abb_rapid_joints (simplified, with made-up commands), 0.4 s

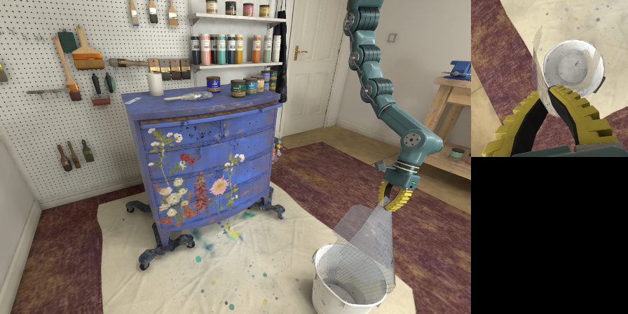R joints -71 29 4 41 -18 -64 94, 281 439 631, 32 7 -94, -25 -95 -16, 0. Torso joints 319. Base. Camera 1001 659 1119, -45 -76 -47, -86 51 1
MoveAbsJ [-70.9,29.2,3.6,41.0,-18.2,-64.4,93.7], v10, fine, tool0;
g_MoveTo 0.0;
Set_torso [318.5];
Set_base [0.0,0.0,0.0];

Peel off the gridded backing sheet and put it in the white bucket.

MoveAbsJ [-70.9,28.2,4.5,42.8,-18.0,-66.0,93.1], v100, fine, tool0;
g_MoveTo 0.5;
Set_torso [282.9];
Set_base [-0.2,0.0,0.0];
